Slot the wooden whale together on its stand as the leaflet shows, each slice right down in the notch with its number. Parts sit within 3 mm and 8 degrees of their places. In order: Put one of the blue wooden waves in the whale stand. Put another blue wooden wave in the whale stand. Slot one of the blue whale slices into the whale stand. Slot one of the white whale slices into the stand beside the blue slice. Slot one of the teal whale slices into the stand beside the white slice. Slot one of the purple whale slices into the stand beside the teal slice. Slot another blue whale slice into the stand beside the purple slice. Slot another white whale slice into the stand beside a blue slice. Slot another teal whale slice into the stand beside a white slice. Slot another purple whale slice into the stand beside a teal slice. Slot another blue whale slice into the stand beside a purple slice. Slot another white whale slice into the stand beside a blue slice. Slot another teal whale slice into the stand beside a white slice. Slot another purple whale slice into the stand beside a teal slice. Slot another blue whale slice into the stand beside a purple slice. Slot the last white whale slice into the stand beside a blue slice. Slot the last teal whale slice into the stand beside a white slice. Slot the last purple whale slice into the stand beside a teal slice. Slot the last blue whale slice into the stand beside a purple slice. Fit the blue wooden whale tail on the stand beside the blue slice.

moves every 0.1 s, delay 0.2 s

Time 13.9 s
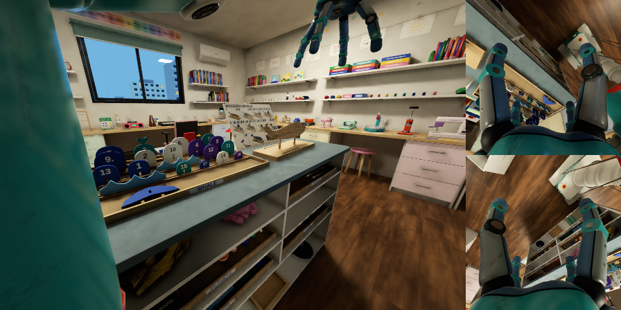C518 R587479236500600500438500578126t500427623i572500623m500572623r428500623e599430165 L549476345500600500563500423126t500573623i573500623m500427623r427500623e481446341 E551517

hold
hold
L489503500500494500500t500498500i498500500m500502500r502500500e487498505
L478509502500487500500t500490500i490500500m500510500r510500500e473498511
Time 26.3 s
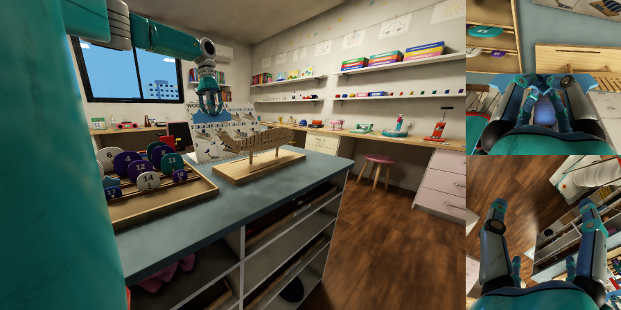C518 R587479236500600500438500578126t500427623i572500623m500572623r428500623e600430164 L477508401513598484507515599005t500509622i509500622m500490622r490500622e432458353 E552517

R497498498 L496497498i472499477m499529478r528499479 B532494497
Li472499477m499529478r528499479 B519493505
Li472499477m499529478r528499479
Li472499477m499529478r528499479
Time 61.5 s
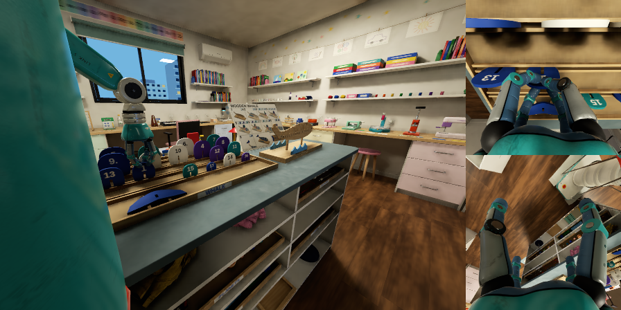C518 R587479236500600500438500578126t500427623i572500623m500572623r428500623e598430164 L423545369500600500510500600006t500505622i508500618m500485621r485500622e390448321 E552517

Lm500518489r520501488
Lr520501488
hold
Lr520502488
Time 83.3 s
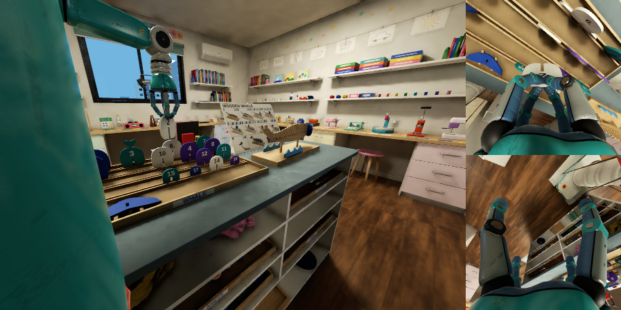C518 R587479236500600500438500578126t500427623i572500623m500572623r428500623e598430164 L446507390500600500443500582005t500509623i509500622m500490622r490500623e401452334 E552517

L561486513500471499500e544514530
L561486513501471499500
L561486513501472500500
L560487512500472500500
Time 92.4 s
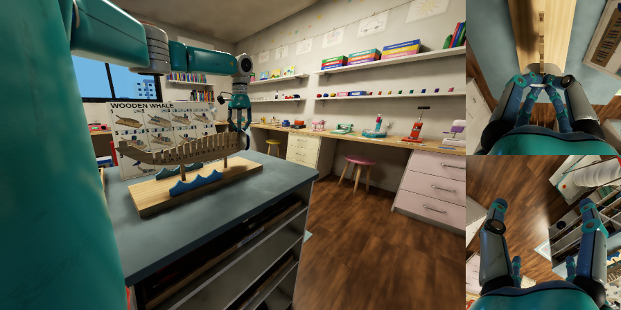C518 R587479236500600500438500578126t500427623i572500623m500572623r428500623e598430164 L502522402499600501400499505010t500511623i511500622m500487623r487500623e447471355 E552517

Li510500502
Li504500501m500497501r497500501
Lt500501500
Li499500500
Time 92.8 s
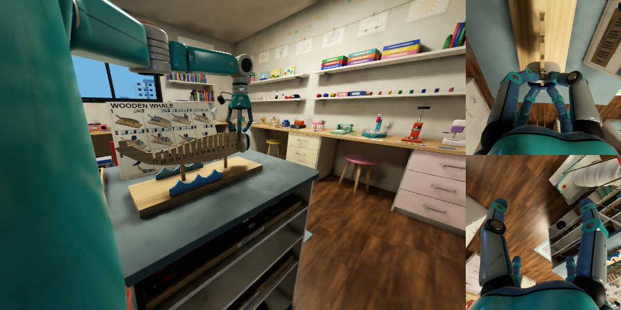C518 R587479236500600500438500578126t500427623i572500623m500572623r428500623e598430164 L502522402499600501400499505024t500519623i520500623m500481623r481500623e447471355 E552517

hold
hold
L499498500
L498495500
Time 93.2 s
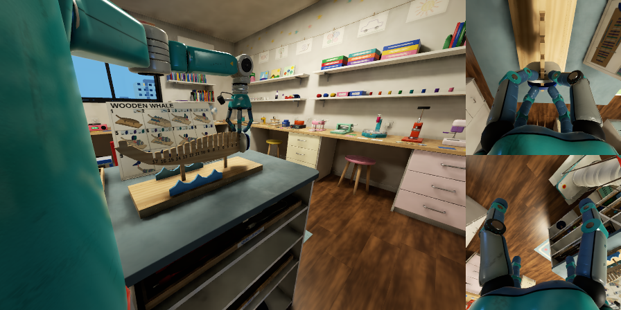C518 R587479236500600500438500578126t500427623i572500623m500572623r428500623e598430164 L502522402499600501400499505025t500519623i519500623m500481623r480500623e447471355 E552517

L497486499
L490478497500502500500
L473478494500508500500
L456482493500514500500
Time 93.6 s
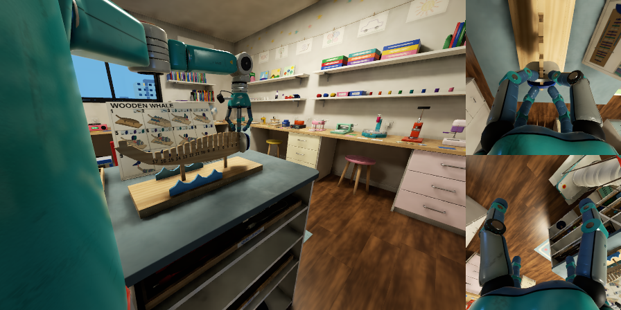C518 R587479236500600500438500578126t500427623i572500623m500572623r428500623e598430164 L501519402500600501400499506025t500519623i519500623m500481623r480500623e446469355 E552517

L444487491500519500500
L439490490500522500500
L436491489500523500500
L436491489499523501500
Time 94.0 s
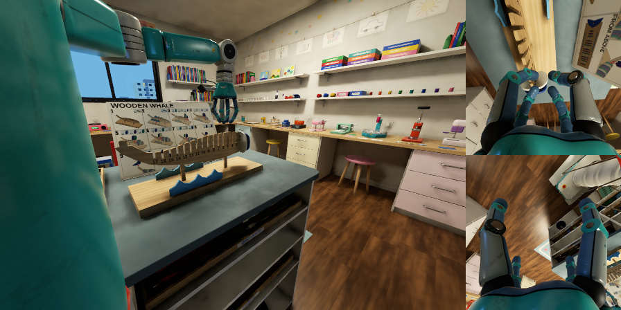C518 R587479236500600500438500578126t500427623i572500623m500572623r428500623e599430164 L482512399500600502404499528025t500519623i519500623m500481623r480500623e424463350 E552517

L437491489499523501500
L437492489500524500500
L437492490500524500500
L437491490500524500500
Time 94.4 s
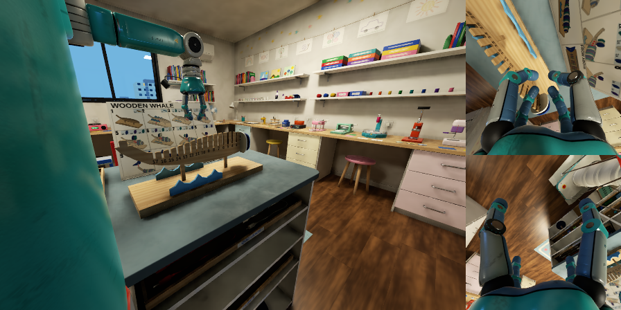C518 R587479236500600500438500578126t500427623i572500623m500572623r428500623e598430164 L455509394500600501419499559025t500519623i519500623m500481623r480500623e405454338 E552517

L438492490500523500500e475484468
L437492490500523501500e478488470
L437492489499524501500
L436491489500524501500
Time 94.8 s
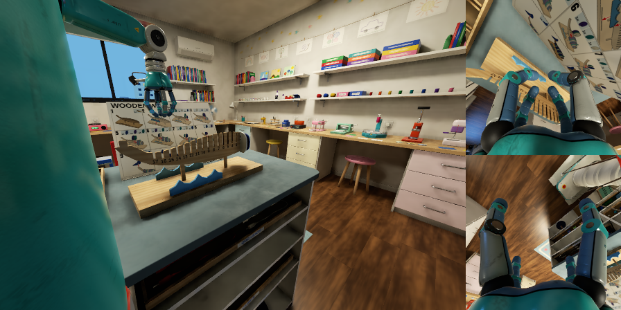C518 R587479236500600500438500578126t500427623i572500623m500572623r428500623e598430164 L428506389500600501444499583025t500519623i519500623m500481623r480500623e393447323 E552517

L438492490500524500500
L438492490500524500500
L439492490500523501500e489501483
L442492491500522501500e490505488
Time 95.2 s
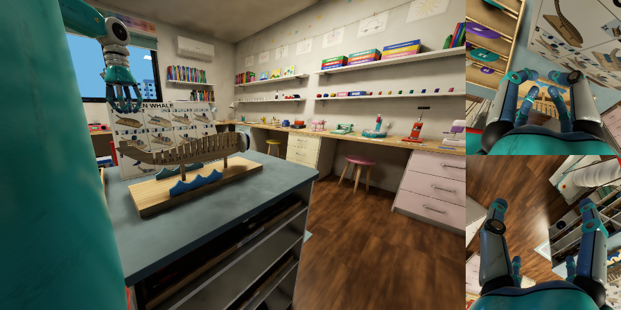C518 R587479236500600500438500578126t500427623i572500623m500572623r428500623e599430164 L401503385500600501476499597025t500519623i519500623m500481623r480500623e387443312 E552517

L451493492500519500500
L463495494500514500500
L482497497
L495498499500502501500
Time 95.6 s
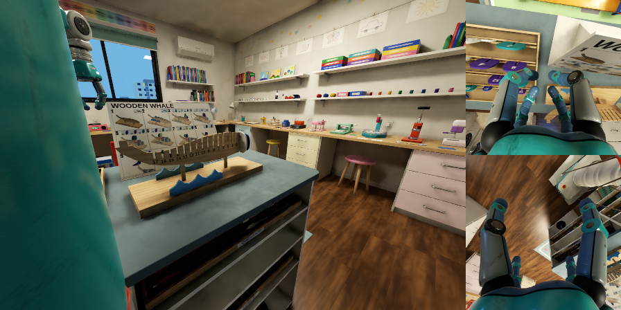C518 R587479236500600500438500578126t500427623i572500623m500572623r428500623e599430164 L378500381501600501505499600025t500519623i519500623m500481623r480500623e384445308 E552517

hold
L500499500
hold
hold
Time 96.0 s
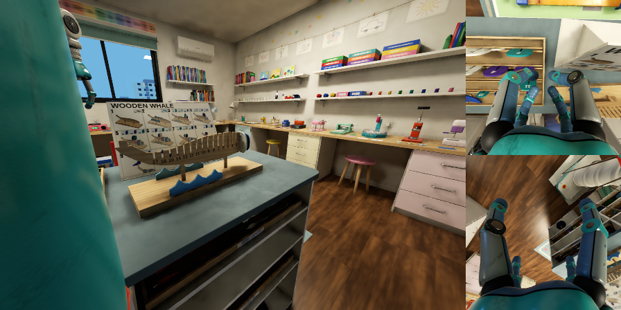C518 R587479236500600500438500578126t500427623i572500623m500572623r428500623e598430164 L375500380500600501509499600025t500519623i519500623m500481623r480500623e384445308 E552517

hold
L501499501
hold
L500499500
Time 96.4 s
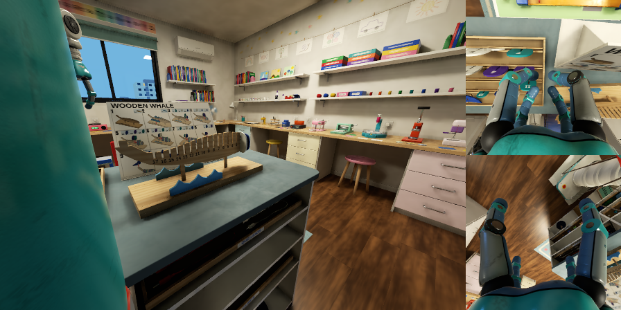C518 R587479236500600500438500578126t500427623i572500623m500572623r428500623e599430164 L375500380500600501509499600025t500519623i519500623m500481623r480500623e384445308 E552517

hold
hold
B497500500
B489500500
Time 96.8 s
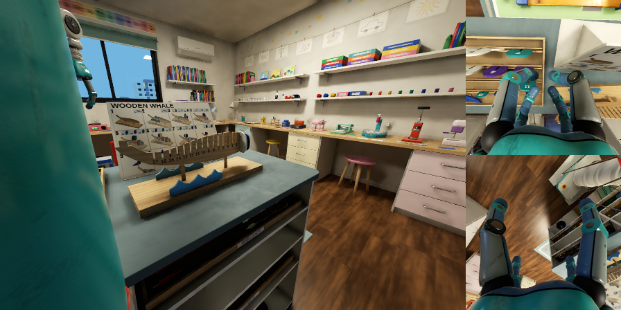C518 R587479236500600500438500578126t500427623i572500623m500572623r428500623e599430164 L376500380500600501509499600025t500519623i519500623m500481623r480500623e384445308 E552517

B480500499
B471500499
B462500498
B453500498
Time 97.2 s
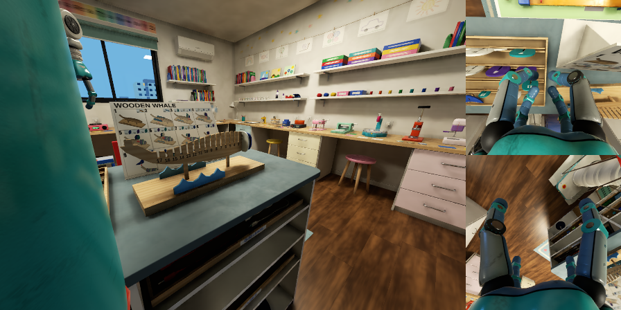C518 R587479236500600500438500578126t500427623i572500623m500572623r428500623e597430163 L376500380500600500509500600025t500519623i519500623m500481623r480500623e383445307 E552517

B446500497
B441500497
B437500496
B433501496
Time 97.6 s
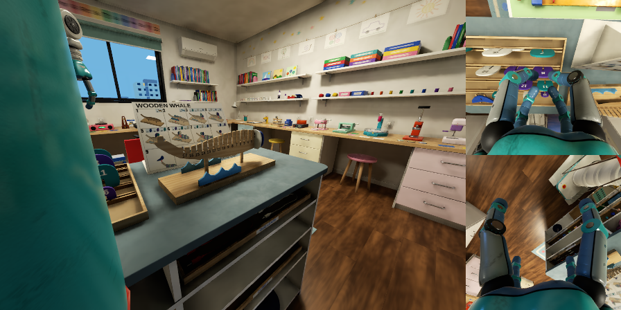C518 R587479236500600500438500578126t500427623i572500623m500572623r428500623e596430162 L376500380500600500509500600025t500519623i519500623m500481623r480500623e382445306 E552517

B430501496
B430500498
B432500499
B435500498
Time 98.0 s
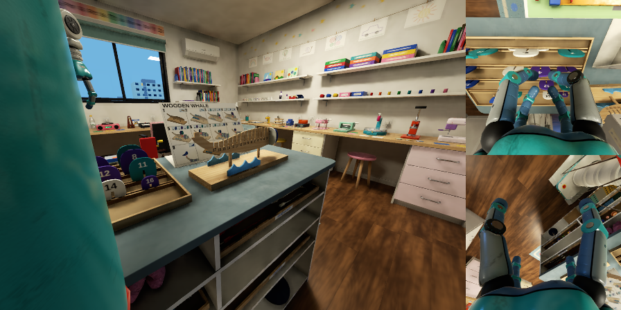C518 R587479236500600500438500578126t500427623i572500623m500572623r428500623e596430162 L376500380500600501509500600025t500519623i519500623m500481623r480500623e381445306 E552517

B439500497
B444500497
B451500498
B459500498
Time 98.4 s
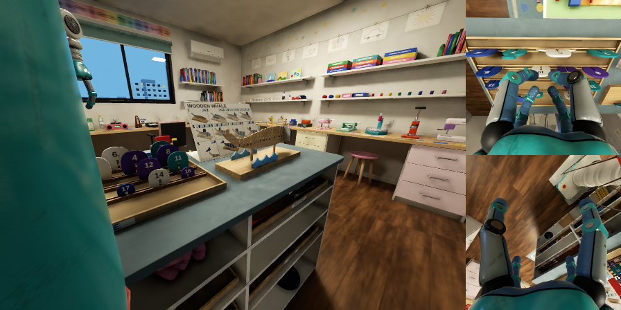C518 R587479236500600500438500578126t500427623i572500623m500572623r428500623e596430162 L376500380500600501509499600025t500519623i519500623m500481623r480500623e382445307 E552517

B468500498
B478500499
B487500499
hold
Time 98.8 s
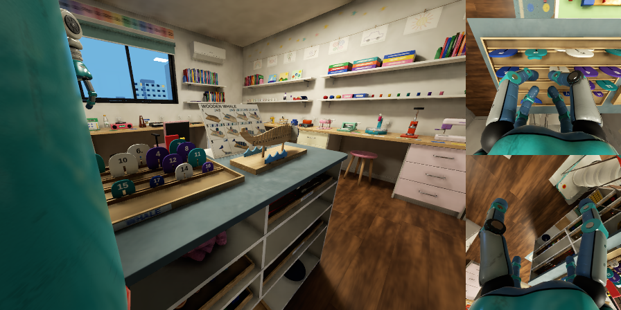C518 R587479236500600500438500578126t500427623i572500623m500572623r428500623e598430164 L376500380500600501509499600025t500519623i519500623m500481623r480500623e384445308 E552517

hold
hold
L499508499
L498517498
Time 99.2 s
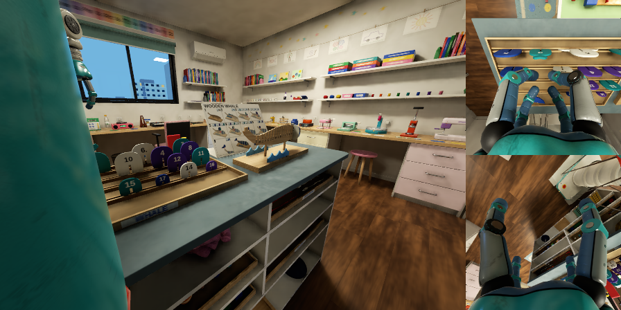C518 R587479236500600500438500578126t500427623i572500623m500572623r428500623e598430164 L376500380500600501509499600025t500519623i519500623m500481623r480500623e384445308 E552517

L497526498
L497532498
L498533498
L498530498
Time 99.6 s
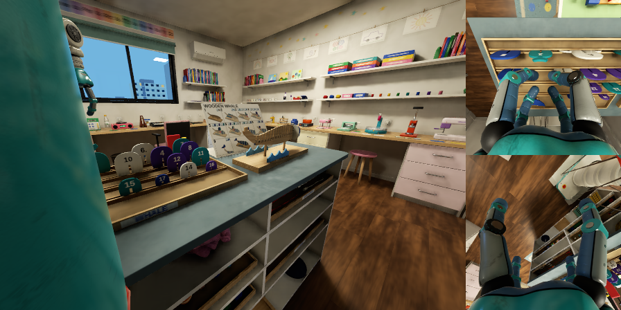C518 R587479236500600500438500578126t500427623i572500623m500572623r428500623e599430164 L375509380500600500509500600025t500519623i519500623m500481623r480500623e384446309 E552517

L499523498
L499515499499499500500
L499507499
L500501500500500500500
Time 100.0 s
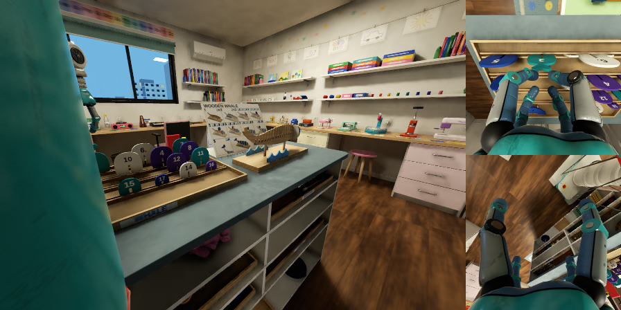C518 R587479236500600500438500578126t500427623i572500623m500572623r428500623e599430164 L374521379500600500509500600025t500519623i519500623m500481623r480500623e384448311 E552517

hold
hold
hold
hold
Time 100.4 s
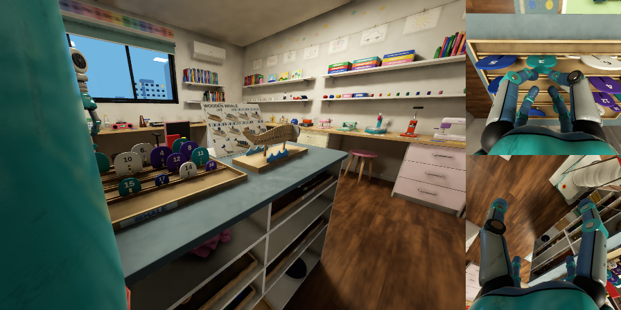C518 R587479236500600500438500578126t500427623i572500623m500572623r428500623e599430164 L374522379500600500509500600025t500519623i519500623m500481623r480500623e384448311 E552517

L498499499e498503499
hold
hold
hold
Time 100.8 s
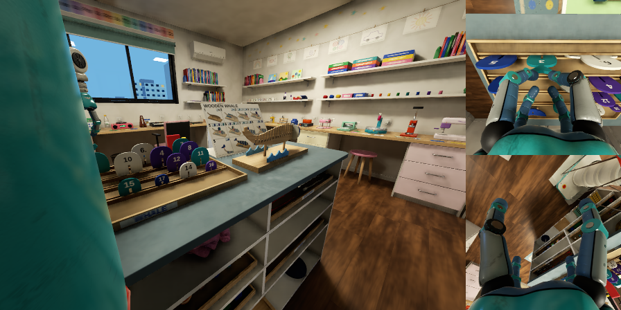C518 R587479236500600500438500578126t500427623i572500623m500572623r428500623e598430164 L374522379500600500509500600025t500519623i519500623m500481623r480500623e383449310 E552517

hold
hold
L499499499
hold
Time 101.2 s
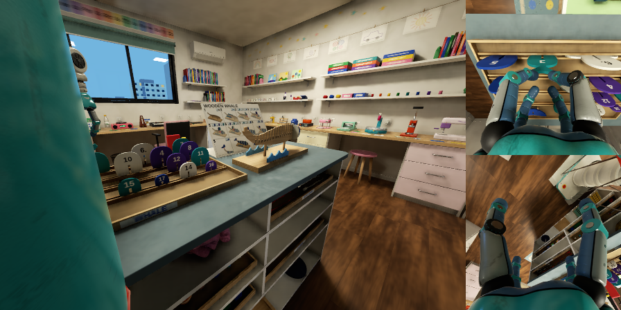C518 R587479236500600500438500578126t500427623i572500623m500572623r428500623e599430164 L374522379500600500509500600025t500519623i519500623m500481623r480500623e383449310 E552517

hold
hold
L499507499
L499515499
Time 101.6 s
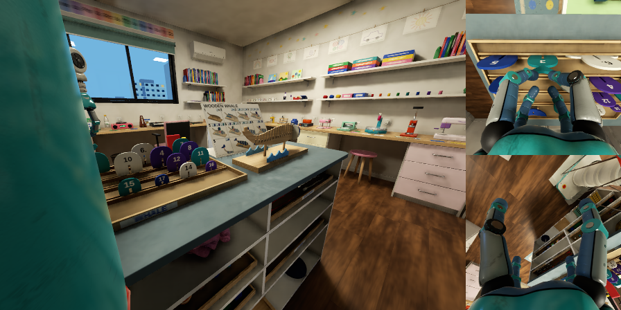C518 R587479236500600500438500578126t500427623i572500623m500572623r428500623e599430164 L374522379500600500509500600025t500519623i519500623m500481623r480500623e383449310 E552517

L499520499
L499520499t500497500i497500500m500503500r503500500
L499516499501500499500t500496498i493500497m500507497r507500497
L500511499t500498500i498500500m500502500r502500500
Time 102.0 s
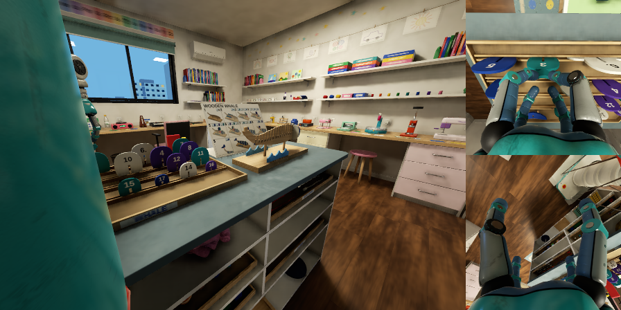C518 R587479236500600500438500578126t500427623i572500623m500572623r428500623e599430164 L373529379500600500509500600025t500519623i519500623m500481623r480500623e384450312 E552517

L500505500t500496498i493500497m500507497r507500497
L500501500t500500501i502500501m500498501r499500501
Lt500497499i495500498m500505498r505500498
Lt500500502i501500502m500500502r499500502
